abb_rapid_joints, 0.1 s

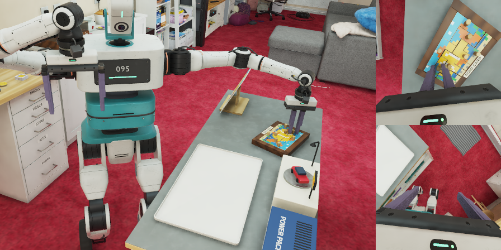R joints 118 34 -78 92 -64 115 -114, 409 -162 347, 0 0 -100, 0 -100 0, 128. L joints 100 107 -104 62 -91 85 119, 183 767 41, 1 0 -100, -28 -96 0, 20. Torso joints 299. Base. Camera 1351 -136 825, -82 27 -50, 28 96 7
T_ROB_R: MoveAbsJ [117.7,34.4,-78.3,92.2,-63.8,115.0,-113.8], vmax, fine, tool0;
T_ROB_R: g_MoveTo 128.0;
T_ROB_L: MoveAbsJ [100.3,106.9,-103.8,62.2,-90.5,84.6,119.2], vmax, fine, tool0;
T_ROB_L: g_MoveTo 20.4;
Set_torso [298.7];
Set_base [0.0,0.0,0.0];

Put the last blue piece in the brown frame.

T_ROB_R: MoveAbsJ [117.7,34.4,-78.2,92.2,-63.8,114.9,-113.8], vmax, fine, tool0;
T_ROB_L: MoveAbsJ [99.2,107.6,-98.2,63.9,-92.5,88.9,120.0], vmax, fine, tool0;
